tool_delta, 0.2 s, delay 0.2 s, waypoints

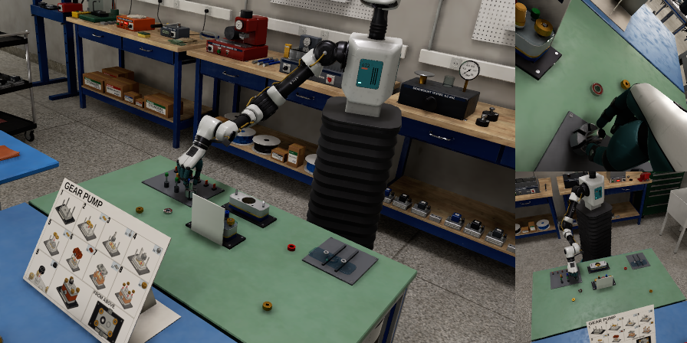R -169 835 1621, 0 100 0, -61 0 -79, 13, tips 15 27 125, 15 66 125, 7 44 75, -10 40 66, -22 39 59. Base. Camera 905, 4 43 90, 100 -9 0

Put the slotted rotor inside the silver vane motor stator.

R500500499500500499493t500506500i500497501m500500500r500500501l500500501 B500500499
